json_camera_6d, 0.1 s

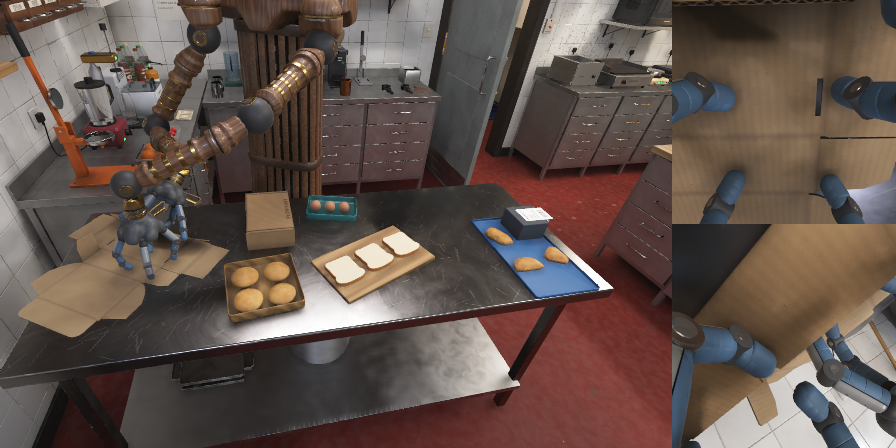R -643 18 1267, -32 92 -21, -19 -28 -94, 27, tips 0 -22 157, 135 1 166, 0 25 160, -137 1 165. L -604 118 1188, -5 81 58, 91 -20 36, 112, tips 0 65 179, 62 -5 178, 1 -67 179, -69 -4 179. Base. Camera 1723, 4 -81 -59
{"right": {"position": [-0.643, 0.018, 1.267], "rotation": [0.928, 0.262, -0.266, -0.191, -0.279, -0.941], "gripper": 0.027, "thumb": [0.000, -0.022, 0.157], "index": [0.135, 0.001, 0.166], "middle": [0.000, 0.025, 0.160], "ring": [-0.137, 0.001, 0.165]}, "left": {"position": [-0.604, 0.118, 1.188], "rotation": [-0.409, -0.549, 0.729, 0.911, -0.203, 0.358], "gripper": 0.112, "thumb": [0.000, 0.065, 0.179], "index": [0.062, -0.005, 0.178], "middle": [0.001, -0.067, 0.179], "ring": [-0.069, -0.004, 0.179]}, "base": [0.000, 0.000, 0.000]}

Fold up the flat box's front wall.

{"right": {"position": [-0.644, 0.018, 1.266], "rotation": [0.929, 0.248, -0.275, -0.201, -0.285, -0.937], "gripper": 0.024, "thumb": [0.000, -0.022, 0.160], "index": [0.132, 0.000, 0.168], "middle": [0.000, 0.020, 0.158], "ring": [-0.133, 0.000, 0.168]}, "left": {"position": [-0.604, 0.132, 1.203], "rotation": [-0.403, -0.553, 0.729, 0.914, -0.208, 0.348], "gripper": 0.110, "thumb": [0.000, 0.065, 0.179], "index": [0.071, -0.003, 0.181], "middle": [0.000, -0.064, 0.178], "ring": [-0.064, -0.003, 0.180]}, "base": [0.000, 0.000, 0.000]}
